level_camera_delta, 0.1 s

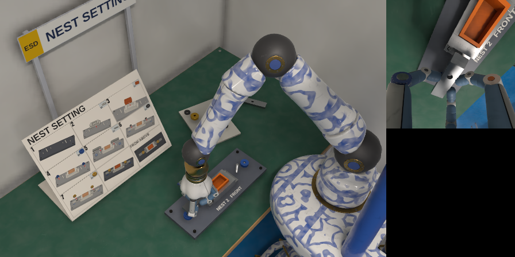R 6 1156 714, 1 100 -1, 72 -1 -69, 25, tips 0 -27 133, 12 10 132, -16 11 131. Base. Camera 1214, 0 75 66, 100 0 0

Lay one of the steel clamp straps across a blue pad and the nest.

R500504500499500499485t500511494i500490496m499494498 B500500500
